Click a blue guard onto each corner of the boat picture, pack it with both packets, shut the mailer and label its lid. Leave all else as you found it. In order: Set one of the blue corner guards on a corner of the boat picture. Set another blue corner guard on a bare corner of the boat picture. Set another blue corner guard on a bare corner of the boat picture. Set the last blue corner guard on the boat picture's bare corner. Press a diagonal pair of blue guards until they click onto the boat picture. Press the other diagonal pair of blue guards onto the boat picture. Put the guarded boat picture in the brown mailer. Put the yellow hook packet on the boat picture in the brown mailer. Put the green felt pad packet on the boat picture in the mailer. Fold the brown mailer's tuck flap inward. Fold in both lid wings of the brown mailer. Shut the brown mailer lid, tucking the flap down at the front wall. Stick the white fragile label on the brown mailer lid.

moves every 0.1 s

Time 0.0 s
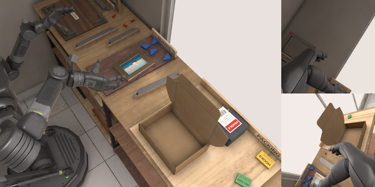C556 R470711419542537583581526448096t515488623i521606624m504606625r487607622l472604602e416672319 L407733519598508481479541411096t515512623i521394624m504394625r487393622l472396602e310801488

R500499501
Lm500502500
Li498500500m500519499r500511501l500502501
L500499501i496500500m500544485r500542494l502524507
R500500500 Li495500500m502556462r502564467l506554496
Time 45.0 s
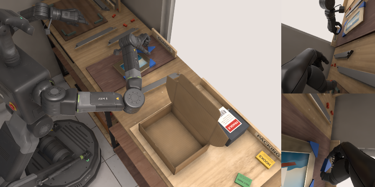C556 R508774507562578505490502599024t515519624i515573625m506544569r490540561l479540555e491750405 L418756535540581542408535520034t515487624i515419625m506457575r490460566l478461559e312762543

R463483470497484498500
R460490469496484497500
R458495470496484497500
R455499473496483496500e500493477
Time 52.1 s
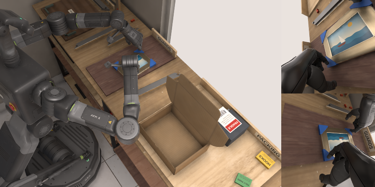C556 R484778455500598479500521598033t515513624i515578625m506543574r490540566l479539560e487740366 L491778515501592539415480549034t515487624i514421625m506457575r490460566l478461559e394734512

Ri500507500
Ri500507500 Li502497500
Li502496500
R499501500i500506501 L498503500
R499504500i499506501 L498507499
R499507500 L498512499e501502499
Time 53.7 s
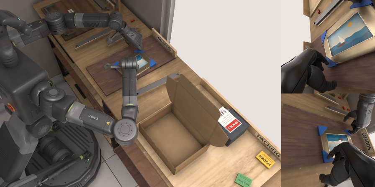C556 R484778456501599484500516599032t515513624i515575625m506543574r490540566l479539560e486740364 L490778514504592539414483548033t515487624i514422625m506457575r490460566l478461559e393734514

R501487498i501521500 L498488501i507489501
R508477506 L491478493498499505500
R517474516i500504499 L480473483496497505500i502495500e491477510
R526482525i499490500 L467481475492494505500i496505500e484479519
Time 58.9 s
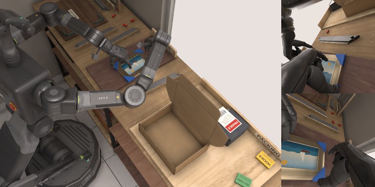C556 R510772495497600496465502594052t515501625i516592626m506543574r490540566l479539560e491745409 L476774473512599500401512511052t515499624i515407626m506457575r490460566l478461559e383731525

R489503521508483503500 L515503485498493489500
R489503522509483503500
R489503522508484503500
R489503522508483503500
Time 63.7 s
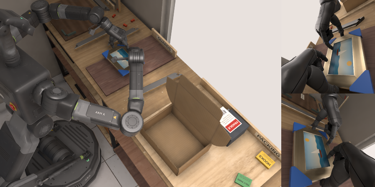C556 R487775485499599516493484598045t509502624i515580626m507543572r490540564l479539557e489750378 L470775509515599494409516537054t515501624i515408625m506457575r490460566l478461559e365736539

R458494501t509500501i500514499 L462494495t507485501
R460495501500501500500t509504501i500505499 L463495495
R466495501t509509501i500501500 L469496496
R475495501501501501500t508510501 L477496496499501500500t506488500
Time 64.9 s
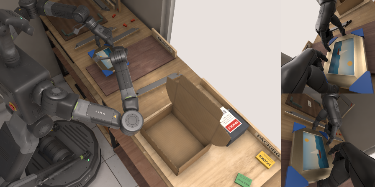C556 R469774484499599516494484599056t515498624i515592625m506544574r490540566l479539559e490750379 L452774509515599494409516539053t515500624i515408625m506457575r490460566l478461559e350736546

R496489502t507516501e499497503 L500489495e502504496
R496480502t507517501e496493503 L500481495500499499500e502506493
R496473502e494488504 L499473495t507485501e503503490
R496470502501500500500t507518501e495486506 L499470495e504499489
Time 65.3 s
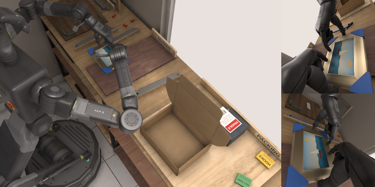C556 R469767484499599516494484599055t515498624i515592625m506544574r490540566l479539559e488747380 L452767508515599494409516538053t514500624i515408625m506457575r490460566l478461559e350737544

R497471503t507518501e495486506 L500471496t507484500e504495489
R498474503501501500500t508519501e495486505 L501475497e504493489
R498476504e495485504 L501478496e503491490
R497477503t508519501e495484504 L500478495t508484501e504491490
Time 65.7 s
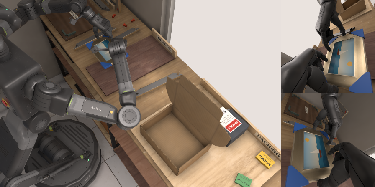C556 R469757484500599516494484598054t515499624i515592625m506544574r490540566l479539559e486740381 L452757509515599494409516538053t514500624i515408625m506457575r490460566l478461559e351734540

R497476503e495485505 L500477496e504492489
R496479503e495487505 L501479496t509483501e505494489
R497484504t508518500e495489504 L501485496e504496489
Re496496504 L501493495499500500500t509482501e504503490
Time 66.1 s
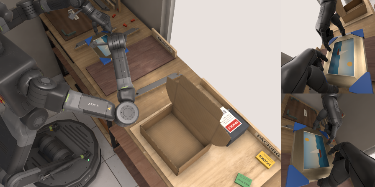C556 R469749484500599516494484598053t515501624i515592625m506544574r490540566l479539559e484734381 L452749509515599494409516538053t514500624i515408625m506457575r490460566l478461559e351730536

R497498503500501501500t508519500 Le504507493
R496499503 Lt510482501
Lt510481501
hold
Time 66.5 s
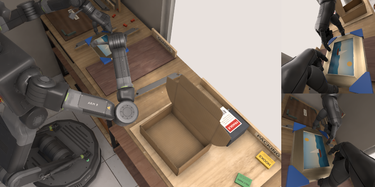C556 R470749484500599515494485599052t514501624i515592625m506544574r490540566l479539559e484734381 L452750509514599494409516538053t514500624i515408625m506457575r490460566l478461559e352732534

hold
Lt510480500 B499498500
L500497495t511480500 B497491500
B493481500
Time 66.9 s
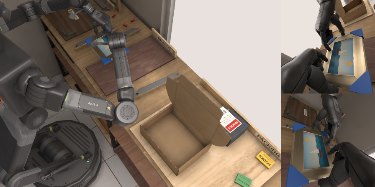C556 R470749483500599515494485599052t514501624i515592625m506544574r490540566l479539559e485734380 L453750508515599494409516538052t514499624i515408625m506457575r490460566l478461559e353732533

B488471501
B485462501
Rt509519500 Lt511480500 B482454501
B479448500
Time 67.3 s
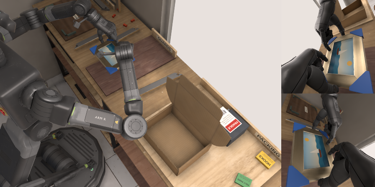C556 R479749465500599515494485599052t514501624i515592625m506544574r490540566l479539559e493734365 L462749490515599494409516538052t515499624i515408625m506457575r490460566l478461559e361732518

B478444501
Rt510519500 B478441502
B477442501
B478445500
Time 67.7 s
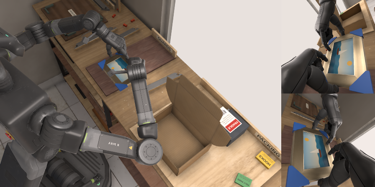C556 R492749440500599516494484599052t514501624i515592625m506544574r490540566l479539559e506734342 L475749465515599495409515538052t515499624i515408625m506457575r490460566l478461559e373732495

B480449500
B483455501
B485462501
B489471501
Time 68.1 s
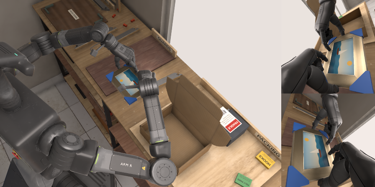C556 R503749424499599515493485599052t514501624i515592625m506544574r490540566l479539559e516734324 L485749449514599495409515538052t515499624i515408625m506457575r490460566l478461559e383732475

Rt511519500 B492480500
R494497505 Lt510479500 B496490500
B498495500
B498490500
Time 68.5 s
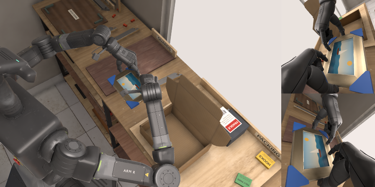C556 R504749420500599515493485599052t515501624i515592625m506544574r490540566l479539559e520734319 L487749445515599494409516538052t515499624i515408625m506457575r490460566l478461559e386732470

Rt510520500 B496479500
B493468500
B491459501
B490452501
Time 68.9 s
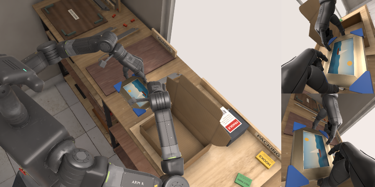C556 R514749408500599515493485599052t515501624i515592625m506544574r490540566l479539559e527734308 L496749433515599494409516538052t515499624i515408625m506457575r490460566l478461559e395732460

B489446501
B488445500
B488444500
B488444501
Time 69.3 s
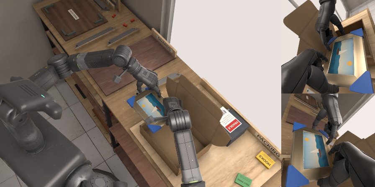C556 R530749388500599515493485599052t515501624i515592625m506544574r490540566l479539559e543734289 L512749414514599495409515538052t515499624i515408625m506457575r490460566l478461559e410732440

B489446501
B490450501
B491456500
B492464500
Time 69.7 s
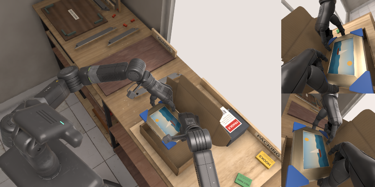C556 R544749372499599515493485599052t515501624i515592625m506544574r490540566l479539559e558734272 L526749396514599495409515538052t515499624i515408625m506457575r490460566l478461559e424732423

Rt510521500 Lt509479500 B494473500
B496483501
Rt509521500 B499493500
hold
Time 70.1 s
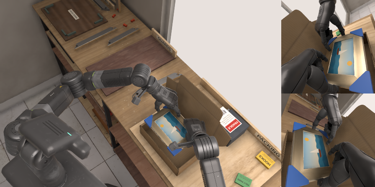C556 R547749367500599515493485599052t515501624i515592625m506544574r490540566l479539559e563734266 L530749392514599495409515538052t515499624i515408625m506457575r490460566l478461559e428732416

hold
hold
hold
hold
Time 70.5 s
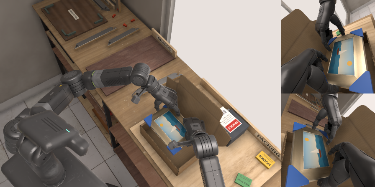C556 R547749367500599515493485599052t515501624i515592625m506544574r490540566l479539559e563734265 L529749392514599494409515537052t515499624i515408625m506457575r490460566l478461559e429732416

hold
hold
hold
hold
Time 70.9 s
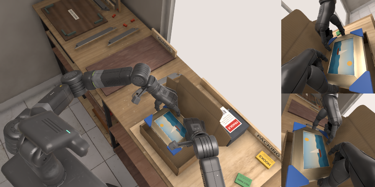C556 R547749367500599515493485599052t515501624i515592625m506544574r490540566l479539559e563734265 L530749392514599495409515537052t515499624i515408625m506457575r490460566l478461559e429732416

hold
R501503504503499500500 L506504493499498498500t510478500
R506512504504498498500t509521501 L511512493500497496500
R505527505505499496500 L510528493501498494500
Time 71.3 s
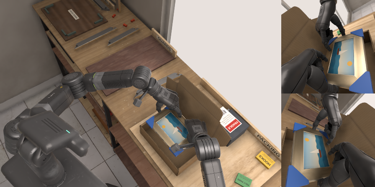C556 R549752367501599517491483598053t515501624i515592625m506544574r490540566l479539559e562735263 L531752392516599495408517536052t515499624i515408625m506457575r490460566l478461559e429734415

R501540505505500495500 L506540494503499493500
R497547505506501495500 L503547495504499493500
R496546505506501495500t510522500 L503546496503499493500
R496537505 L502537495
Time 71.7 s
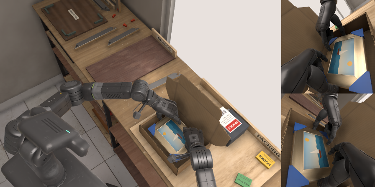C556 R551772368509597523489478597053t514500625i515592625m506544574r490540566l479539559e559741258 L533772393525597501410523536052t515499624i515408625m506457575r490460566l478461559e425744412

R496526504503501499500 L502527494500500497500
R496517504 L502518493
R495511504t510518501i499503500 L502511493t511481501i500497500
R496504504 L501504495t511482501
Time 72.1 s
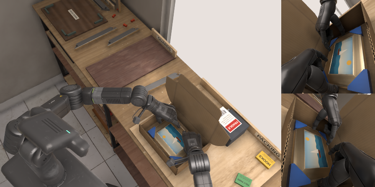C556 R551780368510597524489477597054t514500625i515594625m506544574r490540566l479539559e557745256 L534780393526597502410523537053t515499625i515406626m506457575r490460566l478461559e423749410

R498499503t511517501i500503500 L501500496t511483501
R499499503t510515501i500503500 L501500497t511485502i500497500
R499499503t510513501 L502500497t510487502
Rt509509502i500504500 L502500497t509491502i500495500
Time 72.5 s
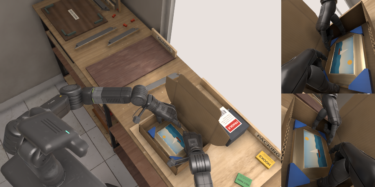C556 R552779368510597524489477597056t517500625i515598625m506544574r490540566l479539559e557745256 L534779394526597502410523537055t517499626i515402625m506457575r490460566l478461559e424749410

R498500504i500501500 Lt508492502i500497500
R498500504t507505502i500504499 L501501497t508496501i501496499
R498500504501500500500t506504501 L501501497t507497501
Rt505504501 Lt506498500i500498499
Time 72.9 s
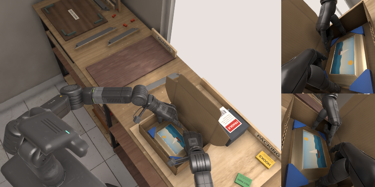C556 R552779369510596524488477597061t519497625i515602624m506544574r490540566l479539559e557745257 L534779393526596502410524537059t518503626i516401626m506457575r490460566l478461559e424749410

Rt505503500 Lt506499500
Rt504503500 Lt505499500
Rt503502500 Lt504499500i500496499
Rt502502500 L499501498t503499500
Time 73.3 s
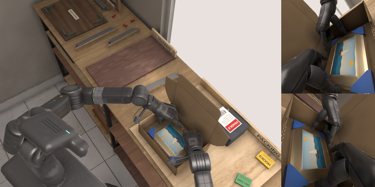C556 R552779369509596525489476597064t519495625i515602624m506544574r490540566l479539559e557745257 L535779393526596502410524537062t519505625i515400626m506457575r490460566l478461559e424749410

Lt502499500
Rt501502500
Rt500502500 Lt501497500
Lt500498500
Rt499501500
Rt499501500 Lt499499500
Rt499501500 Lt499499500
R500500500t499501500 Lt499499500
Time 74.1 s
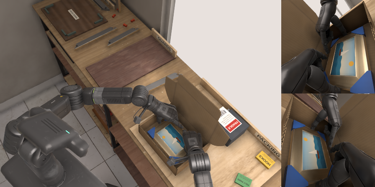C556 R552779369509596525489476596064t517494624i515602624m506544574r490540566l479539559e557745257 L535779393526596501410524536064t517506624i515398625m506457575r490460566l478461559e424749410

Lt499499500
Rt499501500 Lt499499500
Rt499501500 Lt498499500
Rt499501500
Rt499501500
Rt499501500
